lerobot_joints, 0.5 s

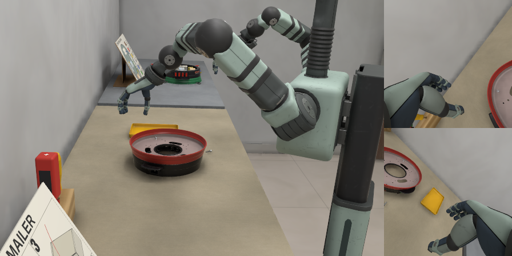R joints 151 67 69 119 80 -15 -50, 431 -287 278, 0 0 -100, 97 26 0, 70, tips 12 -2 104, 17 81 106, 3 81 105, -11 81 102. L joints 142 31 53 106 69 -1 -1, 541 208 229, 5 -4 -100, -93 -36 -3, 50, tips 13 -12 106, 18 -73 107, 3 -76 105, -10 -81 102. Torso joints 678. Base. Camera -103 1272 611, 37 -87 -33, -91 -41 5
{"right_j1.pos": 151.4, "right_j2.pos": 66.8, "right_j3.pos": 69.1, "right_j4.pos": 118.7, "right_j5.pos": 80.2, "right_j6.pos": -15.0, "right_j7.pos": -50.2, "right_grip.pos": 87, "right_thumb_x.pos": 12.5, "right_thumb_y.pos": -1.8, "right_thumb_z.pos": 104.1, "right_index_x.pos": 17.4, "right_index_y.pos": 80.5, "right_index_z.pos": 105.5, "right_middle_x.pos": 3.5, "right_middle_y.pos": 81.0, "right_middle_z.pos": 105.2, "right_ring_x.pos": -10.8, "right_ring_y.pos": 81.0, "right_ring_z.pos": 102.2, "left_j1.pos": 141.9, "left_j2.pos": 31.3, "left_j3.pos": 53.3, "left_j4.pos": 105.6, "left_j5.pos": 69.0, "left_j6.pos": -0.7, "left_j7.pos": -0.7, "left_grip.pos": 62, "left_thumb_x.pos": 13.1, "left_thumb_y.pos": -12.0, "left_thumb_z.pos": 106.1, "left_index_x.pos": 17.5, "left_index_y.pos": -72.5, "left_index_z.pos": 106.7, "left_middle_x.pos": 3.3, "left_middle_y.pos": -76.2, "left_middle_z.pos": 105.4, "left_ring_x.pos": -10.4, "left_ring_y.pos": -81.3, "left_ring_z.pos": 102.2, "t1.pos": 678.3, "forward.pos": 0.0, "left.pos": 0.0, "turn_left.pos": 0.0}

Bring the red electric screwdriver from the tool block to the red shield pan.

{"right_j1.pos": 151.5, "right_j2.pos": 66.6, "right_j3.pos": 69.1, "right_j4.pos": 118.5, "right_j5.pos": 80.3, "right_j6.pos": -15.2, "right_j7.pos": -50.3, "right_grip.pos": 87, "right_thumb_x.pos": 12.6, "right_thumb_y.pos": -1.8, "right_thumb_z.pos": 104.1, "right_index_x.pos": 17.5, "right_index_y.pos": 81.2, "right_index_z.pos": 105.4, "right_middle_x.pos": 3.5, "right_middle_y.pos": 81.5, "right_middle_z.pos": 105.2, "right_ring_x.pos": -10.8, "right_ring_y.pos": 80.8, "right_ring_z.pos": 102.2, "left_j1.pos": 149.7, "left_j2.pos": 40.9, "left_j3.pos": 42.2, "left_j4.pos": 98.1, "left_j5.pos": 69.4, "left_j6.pos": -4.7, "left_j7.pos": -15.6, "left_grip.pos": 87, "left_thumb_x.pos": 12.9, "left_thumb_y.pos": 2.2, "left_thumb_z.pos": 104.7, "left_index_x.pos": 17.4, "left_index_y.pos": -80.4, "left_index_z.pos": 105.5, "left_middle_x.pos": 3.4, "left_middle_y.pos": -80.6, "left_middle_z.pos": 105.2, "left_ring_x.pos": -10.4, "left_ring_y.pos": -81.6, "left_ring_z.pos": 102.2, "t1.pos": 676.9, "forward.pos": -0.1, "left.pos": 0.0, "turn_left.pos": 0.0}
